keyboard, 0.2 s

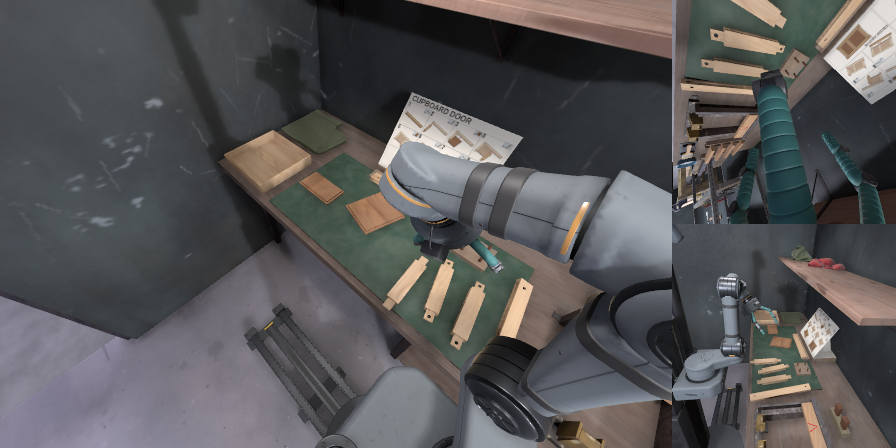R 278 440 284, 60 77 19, -42 10 90, 128. Base. Camera 1590, 0 80 60, 100 0 0

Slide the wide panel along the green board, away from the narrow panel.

B 0 63 0.0
